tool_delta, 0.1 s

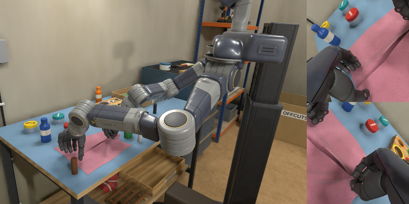R -154 472 854, 0 100 0, -93 -1 37, 0, tips 18 37 122, 21 56 124, 4 46 125, -12 47 121, -28 88 110. L -259 476 715, -1 100 1, 64 1 -77, 51, tips 15 -14 124, 21 -80 125, 4 -80 125, -12 -80 122, -27 -82 109. Base. Camera 501, 2 33 94, 100 -7 0

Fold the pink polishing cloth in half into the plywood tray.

R499500494t499507498i500499499m500496498l500501500 L500500497500500500499t500500500i500500500m500500500r500500500l500500499 B500500500
